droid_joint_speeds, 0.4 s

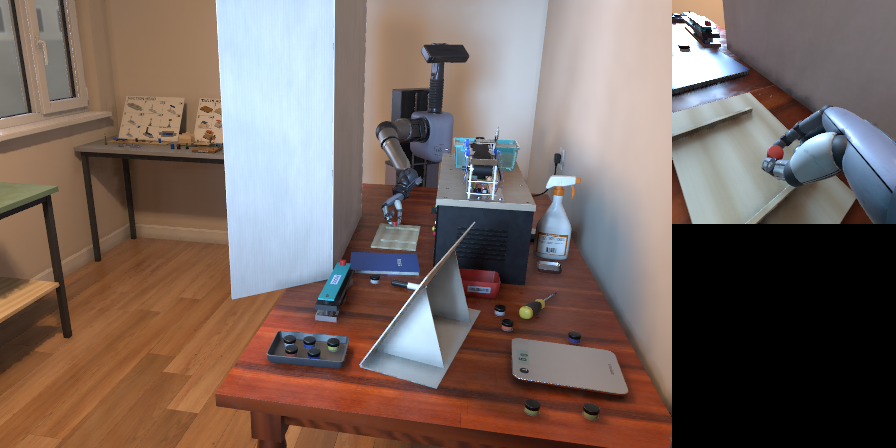R joints 109 55 34 61 60 46 -34, 602 -552 42, 61 -11 -79, -19 -98 0, 5, tips 13 26 104, 13 52 106, 6 37 57, -8 34 51. Torso joints 644. Base. Camera 2234 -1606 676, -85 43 -32, 45 90 1

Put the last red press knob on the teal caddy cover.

[1.07, 1.10, -0.10, 1.34, -0.66, 0.65, -0.56, 1.00, 0.000, 0.011, -0.004, 0.002, -0.009, -0.005, 0.000, 0.000, -0.007, 0.000, 0.003, -0.006, 0.000, 0.000, 0.000, 0.000]
